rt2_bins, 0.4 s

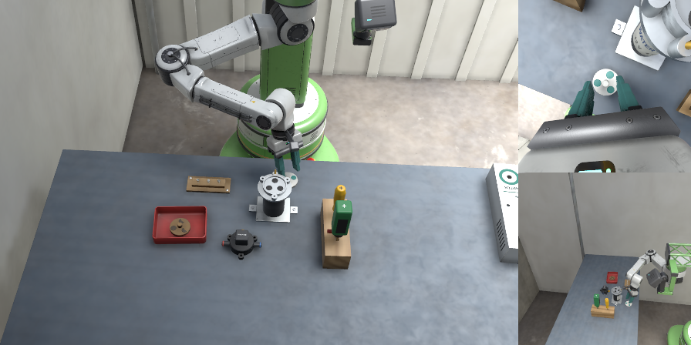R 658 11 917, 28 17 -95, 53 -85 0, 42. Base. Camera 1807 -57 2344, -62 -1 -78, -4 100 2

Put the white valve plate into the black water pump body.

0 128 128 107 128 128 128 141 128 128 128
